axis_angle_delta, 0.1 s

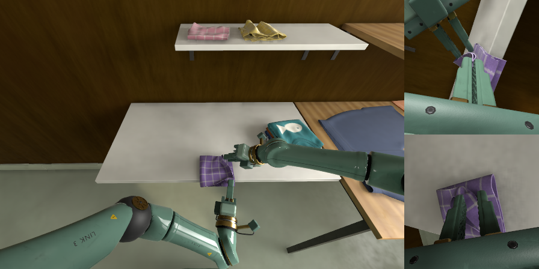R 525 -108 792, 37 60 -71, 0 -76 -65, 16. L 420 -107 779, 98 -21 1, -1 -10 -99, 2. Base. Head 0 48. Camera 155 0 1347, 67 0 -74, 0 -100 0

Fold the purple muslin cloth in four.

right position: 0.0 -1.1 0.4; rotation: 0.22 0.31 0.93 0.1
left position: 0.0 0.0 0.0; gripper: 0.0
base: 0.0 0.0 0.0
